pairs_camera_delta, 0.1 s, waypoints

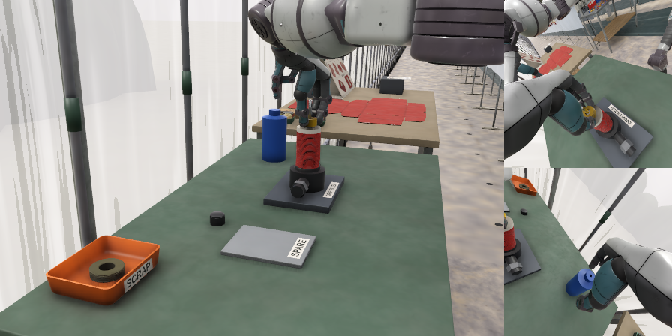R 118 -216 1347, 0 95 31, -98 6 -19, 51, tips 21 9 153, 21 107 155, 8 54 93. L 134 -118 1095, -1 95 31, -63 23 -74, 23, tips 21 -35 153, 34 -78 154, 9 -78 154. Base. Camera 1171, 1 -95 -31

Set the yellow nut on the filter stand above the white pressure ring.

R: position x=+0 y=+2 z=+1 rotation rx=-0.1 ry=+0.0 rz=-0.1 grip=+1 thumb thumb_x=+0 thumb_y=+0 thumb_z=+0 index index_x=+0 index_y=+1 index_z=+0 middle middle_x=+0 middle_y=+0 middle_z=+0 | L: position x=+0 y=+1 z=+2 rotation rx=-0.5 ry=+21.7 rz=+6.4 grip=-12 thumb thumb_x=+0 thumb_y=+1 thumb_z=+0 index index_x=+0 index_y=-1 index_z=+0 middle middle_x=+0 middle_y=-1 middle_z=+0 | base forward=+0 left=+0 turn_left=+0.0
